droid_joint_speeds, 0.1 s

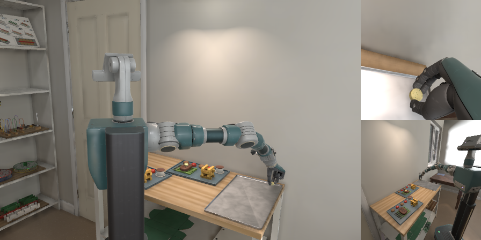R joints 49 91 -92 49 97 -25 39, 294 -830 38, 3 0 -100, 35 -94 1, 18, tips 15 27 125, 25 60 126, 6 60 125, -10 41 60, -21 40 55. Torso joints 750. Base. Camera -922 28 691, 95 -24 -22, -24 -97 3

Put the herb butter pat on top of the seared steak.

[0.09, 0.50, 0.47, 1.08, -1.05, -0.46, 0.77, 0.97, 0.000, 0.000, 0.000, 0.000, 0.000, 0.000, 0.004, 0.011, 0.007, 0.000, 0.000, 0.000, 0.000, 0.000, 0.000, -0.001, 0.000, 0.000, 0.00]
